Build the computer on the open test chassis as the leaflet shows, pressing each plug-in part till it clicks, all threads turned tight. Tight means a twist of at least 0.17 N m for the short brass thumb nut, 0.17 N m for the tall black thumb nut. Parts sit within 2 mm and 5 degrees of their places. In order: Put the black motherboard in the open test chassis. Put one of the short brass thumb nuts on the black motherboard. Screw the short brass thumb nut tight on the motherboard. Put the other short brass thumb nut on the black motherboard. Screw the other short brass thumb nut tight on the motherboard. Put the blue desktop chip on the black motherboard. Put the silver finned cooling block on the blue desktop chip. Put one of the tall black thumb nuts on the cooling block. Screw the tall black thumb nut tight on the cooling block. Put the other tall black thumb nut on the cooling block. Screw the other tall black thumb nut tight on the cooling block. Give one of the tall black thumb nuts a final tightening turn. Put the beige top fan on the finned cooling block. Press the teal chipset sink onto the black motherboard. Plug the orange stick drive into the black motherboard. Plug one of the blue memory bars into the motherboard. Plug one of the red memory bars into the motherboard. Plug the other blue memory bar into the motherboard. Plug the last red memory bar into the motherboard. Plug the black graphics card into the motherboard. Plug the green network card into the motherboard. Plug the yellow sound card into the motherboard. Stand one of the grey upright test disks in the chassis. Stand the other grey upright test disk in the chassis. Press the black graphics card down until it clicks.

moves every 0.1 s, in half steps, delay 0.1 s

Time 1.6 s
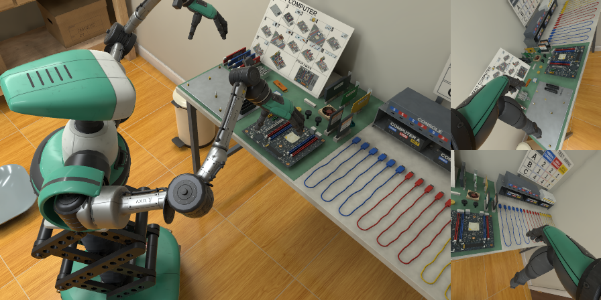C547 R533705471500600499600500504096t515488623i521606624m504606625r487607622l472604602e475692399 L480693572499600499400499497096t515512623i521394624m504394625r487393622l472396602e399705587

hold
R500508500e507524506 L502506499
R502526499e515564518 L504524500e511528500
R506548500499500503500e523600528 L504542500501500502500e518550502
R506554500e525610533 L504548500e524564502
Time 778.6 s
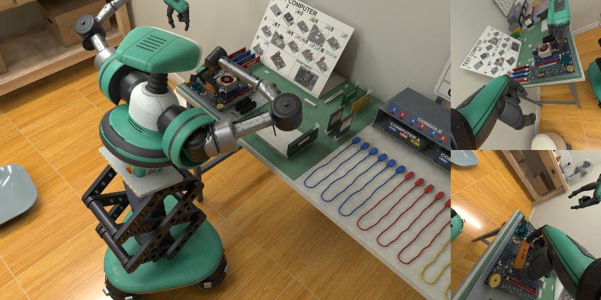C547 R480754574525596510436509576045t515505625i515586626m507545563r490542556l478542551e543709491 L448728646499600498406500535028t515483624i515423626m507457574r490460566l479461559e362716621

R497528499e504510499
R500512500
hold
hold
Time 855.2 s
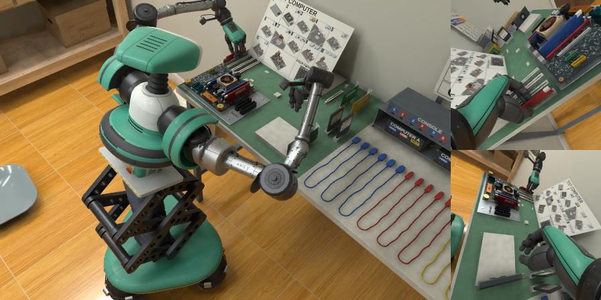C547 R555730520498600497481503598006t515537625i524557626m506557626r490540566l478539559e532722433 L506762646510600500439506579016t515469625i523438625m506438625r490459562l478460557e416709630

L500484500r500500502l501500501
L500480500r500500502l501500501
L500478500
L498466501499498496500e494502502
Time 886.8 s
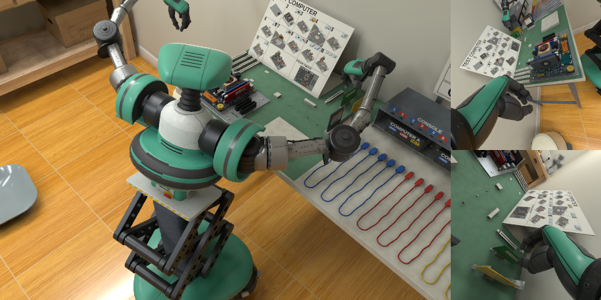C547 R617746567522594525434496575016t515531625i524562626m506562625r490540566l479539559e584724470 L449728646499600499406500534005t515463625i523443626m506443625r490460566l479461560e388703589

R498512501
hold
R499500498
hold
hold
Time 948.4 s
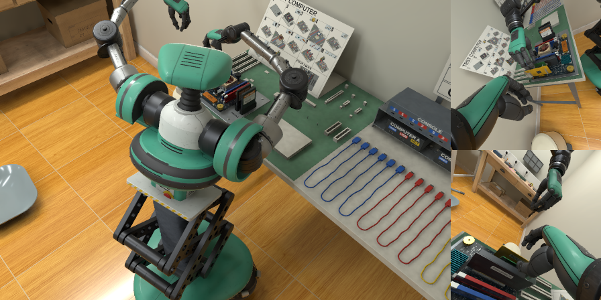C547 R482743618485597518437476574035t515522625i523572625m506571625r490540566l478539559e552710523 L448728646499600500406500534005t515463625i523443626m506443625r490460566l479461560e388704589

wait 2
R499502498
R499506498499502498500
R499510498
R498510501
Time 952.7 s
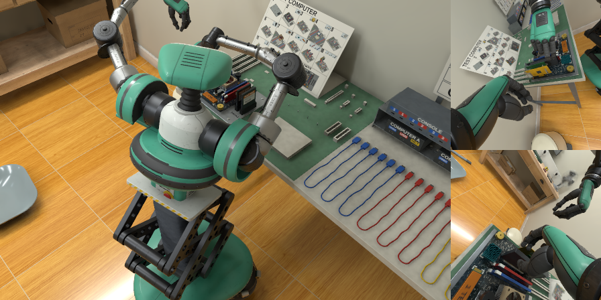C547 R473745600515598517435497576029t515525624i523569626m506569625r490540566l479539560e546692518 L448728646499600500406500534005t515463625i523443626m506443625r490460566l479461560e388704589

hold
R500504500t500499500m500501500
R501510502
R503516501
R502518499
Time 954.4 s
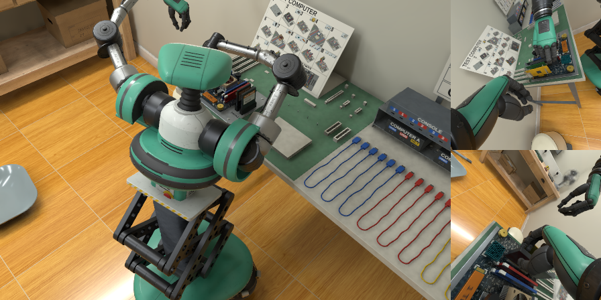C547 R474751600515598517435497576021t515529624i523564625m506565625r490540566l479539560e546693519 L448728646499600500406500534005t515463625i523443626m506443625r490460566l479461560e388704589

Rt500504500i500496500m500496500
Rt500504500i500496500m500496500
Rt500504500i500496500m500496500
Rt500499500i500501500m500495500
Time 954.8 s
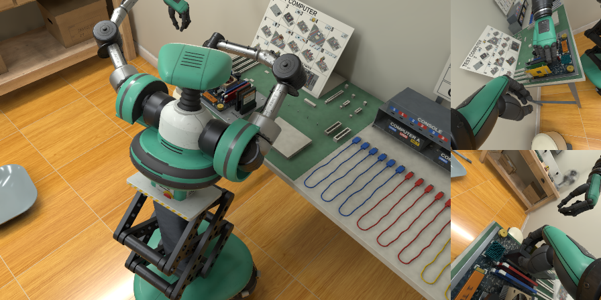C547 R474751600515598517435497576014t515532625i524561626m506561625r490540566l479539560e546693519 L448728646499600500406500534005t515463625i523443626m506443625r490460566l479461560e388704589

Rt500503499i500499500m500499500
Rt501508498i499497499m500498499r500500498l500500498
Rt501514496i499494498m500497498r500500497
Rt501512496l501500497
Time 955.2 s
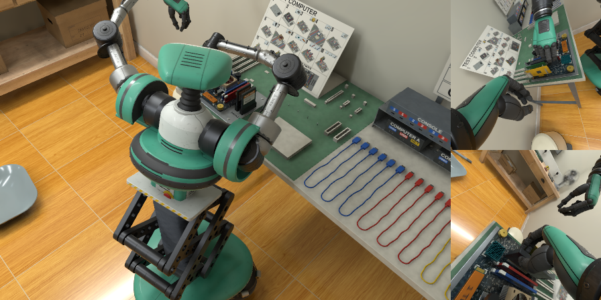C547 R474751600515598517435497576012t515533624i523560625m506561625r490540564l479539558e546693519 L448728646499600500406500534005t515463625i523443626m506443625r490460566l479461560e388704589

R499500498i499494498m500494497r500500497l501501497
R501500497t501511497r500500497
Rr500500497l500500498
R503500497r500500497l500500498
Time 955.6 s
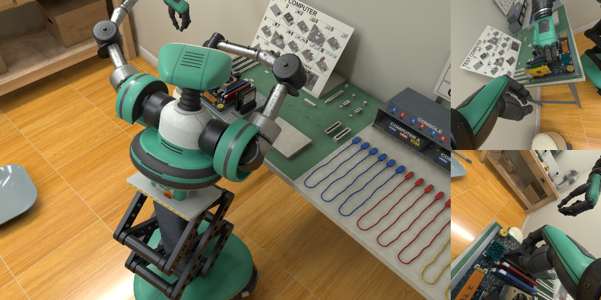C547 R474751600515598517435497576012t515534624i523560625m507560625r490540561l479540555e547693519 L448728646499600500406500534005t515463625i523443626m506443625r490460566l479461560e388704589

R501500497
Rm499495498r500501497l500501498
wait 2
Rr500501499l500501498
hold
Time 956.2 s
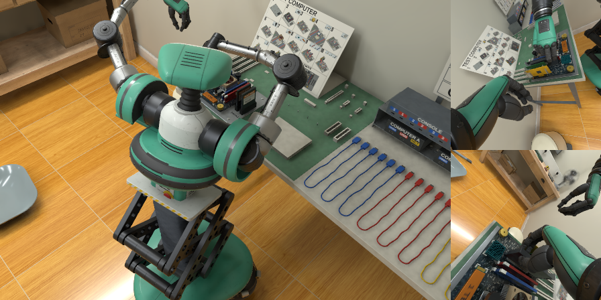C547 R474751600515598517435497576012t515534624i523560625m506560625r490542557l478542551e547693519 L448728646499600500406500534005t515463625i523443626m506443625r490460566l479461560e388704589

hold
R501500497t501506498i500497499m500497499
R501500497503500501500t500499500i500499500m500499500r500499500l500499501
Ri500501500m500501500
R499500498500500500500t500499500i500502500m500502500
R500496500t500498500i500503500m500503500
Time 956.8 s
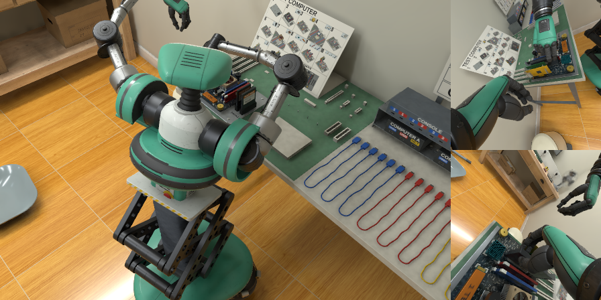C547 R474751600514597518435496576014t515532624i523561625m506561625r490541557l478541552e547693518 L448728646499600500406500534005t515463625i523443626m506443625r490460566l479461560e388704589

R500492500t500497500i500503500m500503500
R500488500t500495500i500504500m500504500r500500502l501499503
R499484498r500501505
R499480498r500500505
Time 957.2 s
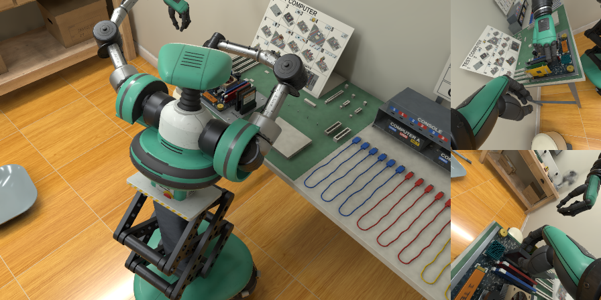C547 R474749600514597517435496576022t515528624i523565625m506565625r490540558l478540553e547693518 L448728646499600500406500534005t515463625i523443626m506443625r490460566l479461560e388704589

R501474497t500498500i500502500m500502500l500500502
R510462492t500493500i500507500m500507500r499500502
R525454480t500490500i500510500m500510500r499500502l500500502e520482473
R550458458r500500502e546482451
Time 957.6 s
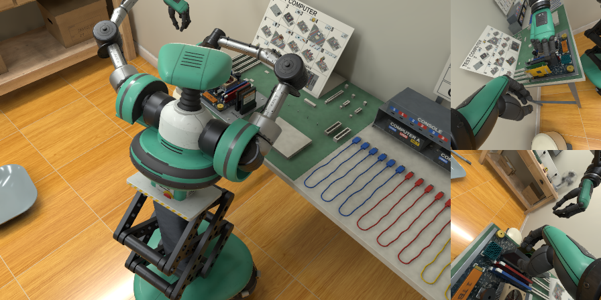C547 R475743599514597517435496576032t515523624i523570625m506570625r490541563l478540556e549690515 L448728646500600499406500534005t515463625i523443626m506443625r490460566l479461560e388704589

R576468435r500500502l500500502e570492431
R593476422r500500502e583502413
R597476418l500500502e580510406
R597476418e572518402
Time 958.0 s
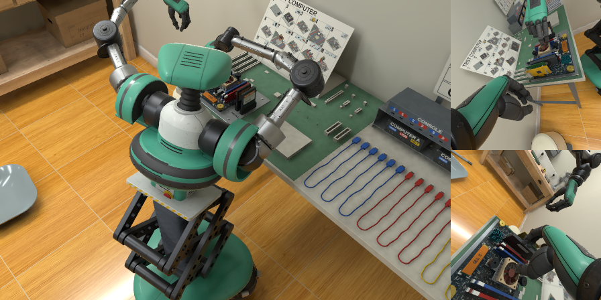C547 R493736583514597518435495576045t514517624i523576625m506577625r490541565l478539558e565690499 L448728646499600499406500534005t515463625i523443626m506443625r490460566l479461560e388704589

R597476418e566524396
R599476416e557530391
R599474416496500500500e548536390
R599476416e538540390
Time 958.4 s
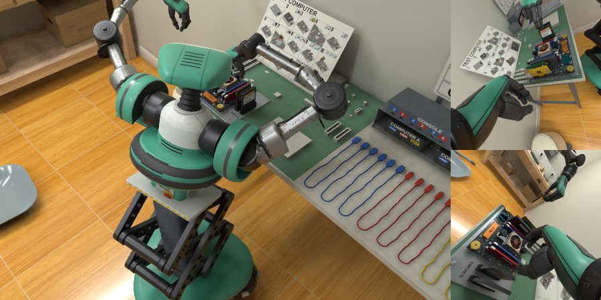C547 R511732569514597518435495576045t514517624i523576625m506577625r490541566l478539559e577696476 L448728646500600499406500534005t515463625i523443626m506443625r490460566l479461560e388704589

R597478418e527544391
R596478419e517546397
R589478424e508544407
R576480435496500501500
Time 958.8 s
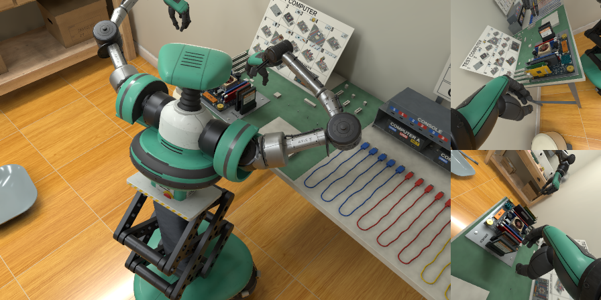C547 R532726550513598517435496576045t514517624i523576625m506577625r490541566l478539559e581706454 L448728646500600499406500534005t515463625i523443626m506443625r490460566l479461560e388704589

R560484450
R542490465
R526494479
R514496491
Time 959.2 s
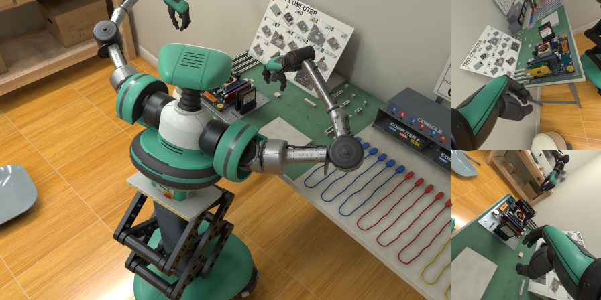C547 R542724542512598516435496576045t514517624i523576625m506577625r490541566l478539559e580711446 L448728646499600500406500534005t515463625i523443626m506443625r490460566l479461560e388704589

hold
hold
hold
hold
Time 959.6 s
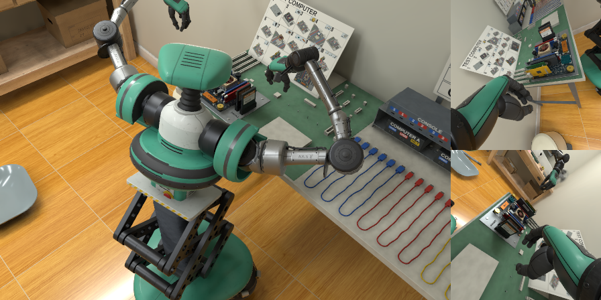C547 R542724542512598516435496576045t514517624i523576625m506577625r490541566l478539559e580711446 L448728646499600500406500534005t515463625i523443626m506443625r490460566l479461560e388704589

hold
hold
hold
hold
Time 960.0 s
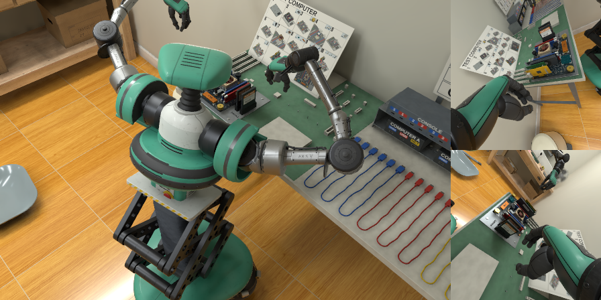C547 R542724542512598515435496576045t514517624i523576625m506577625r490541566l478539559e580711446 L448728646499600500406500534005t515463625i523443626m506443625r490460566l479461560e388704589

R499500498
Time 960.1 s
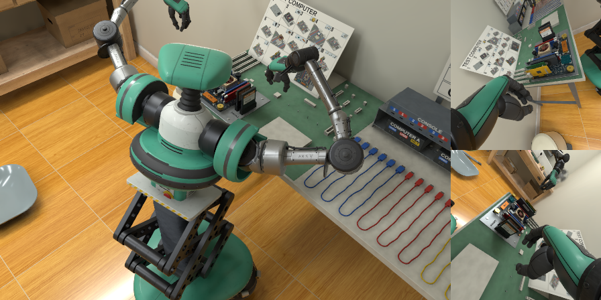C547 R542724542512598515435496576045t514517624i523576625m506577625r490541566l478539559e580711446 L448728646499600500406500534005t515463625i523443626m506443625r490460566l479461560e388704589

done
